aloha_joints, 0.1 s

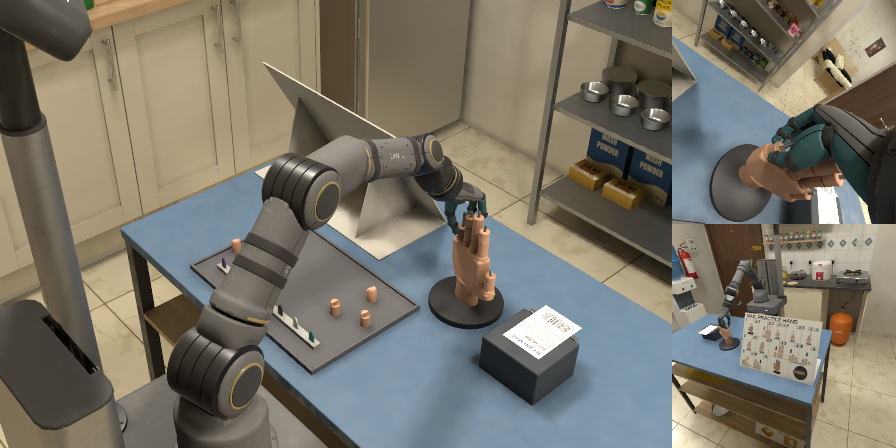R joints -14 40 -1 74 -29 36 49, 647 93 155, 1 1 -100, 96 -29 1, 11, tips 12 26 105, 20 48 106, 5 51 105. Torso joints 575. Base. Camera -356 -737 1111, 52 61 -59, 76 -65 0
[-0.239, 0.695, -0.022, 1.288, -0.505, 0.629, 0.862, 0.13, 0.012, 0.026, 0.105, 0.020, 0.048, 0.106, 0.005, 0.051, 0.105, 0.575, 0.000, 0.000, 0.000]

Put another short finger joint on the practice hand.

[-0.239, 0.695, -0.021, 1.289, -0.504, 0.629, 0.862, 0.14, 0.012, 0.025, 0.105, 0.020, 0.049, 0.106, 0.005, 0.052, 0.105, 0.575, 0.000, 0.000, 0.000]
